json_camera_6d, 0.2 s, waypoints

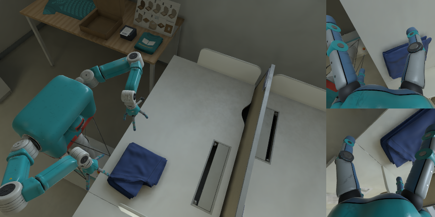R -366 349 1179, 13 58 80, 95 14 -26, 126, tips 0 -73 123, 96 0 108, 0 73 123, -96 0 109. L -177 62 1381, 9 62 78, 100 -9 -4, 126, tips 0 73 123, 97 0 108, 0 -73 123, -96 0 109. Base. Camera 1392, 7 -55 -84
{"right": {"position": [-0.366, 0.349, 1.179], "rotation": [0.268, -0.799, 0.538, 0.954, 0.143, -0.263], "gripper": 0.126, "thumb": [0.000, -0.073, 0.123], "index": [0.096, 0.000, 0.108], "middle": [0.000, 0.073, 0.123], "ring": [-0.096, 0.000, 0.109]}, "left": {"position": [-0.177, 0.062, 1.381], "rotation": [-0.042, -0.783, 0.621, 0.995, -0.086, -0.041], "gripper": 0.126, "thumb": [0.000, 0.073, 0.123], "index": [0.097, 0.000, 0.108], "middle": [0.000, -0.073, 0.123], "ring": [-0.096, 0.000, 0.109]}, "base": [0.000, 0.000, 0.000]}

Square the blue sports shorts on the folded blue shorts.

{"done": true}
